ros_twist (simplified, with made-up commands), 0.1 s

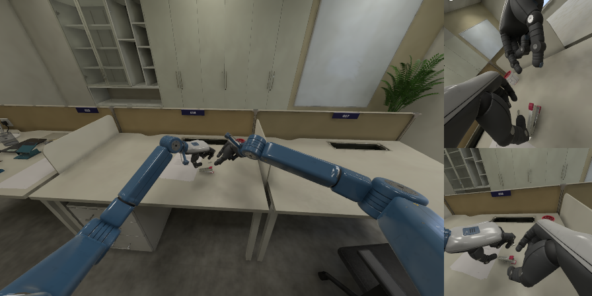R 811 70 164, 7 65 -76, 99 -11 1, 28, tips 21 32 177, 22 100 178, 9 61 106, -14 57 94, -30 55 85. L 873 158 88, 29 -11 -95, -62 74 -27, 25, tips 23 -34 155, 24 -99 156, 8 -62 105, -14 -57 93, -30 -55 84. Camera 148 6 655, 84 5 -53, 6 -100 0

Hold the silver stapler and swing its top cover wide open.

right_twist: {linear: {x: 0.000, y: 0.000, z: 0.000}, angular: {x: 0.00, y: 0.00, z: 0.00}}
right_gripper: {position: 0.028}
right_thumb: {thumb_x: 0.000, thumb_y: 0.000, thumb_z: 0.000}
right_index: {index_x: 0.000, index_y: 0.000, index_z: 0.000}
right_middle: {middle_x: 0.000, middle_y: 0.000, middle_z: 0.000}
right_ring: {ring_x: 0.000, ring_y: 0.000, ring_z: 0.000}
right_little: {little_x: 0.000, little_y: 0.000, little_z: 0.000}
left_twist: {linear: {x: 0.013, y: -0.003, z: -0.005}, angular: {x: -0.35, y: 0.39, z: 0.49}}
left_gripper: {position: 0.028}
left_thumb: {thumb_x: 0.000, thumb_y: 0.000, thumb_z: 0.000}
left_index: {index_x: 0.000, index_y: 0.000, index_z: 0.000}
left_middle: {middle_x: 0.000, middle_y: 0.000, middle_z: 0.000}
left_ring: {ring_x: 0.000, ring_y: 0.000, ring_z: 0.000}
left_little: {little_x: 0.000, little_y: 0.000, little_z: 0.000}
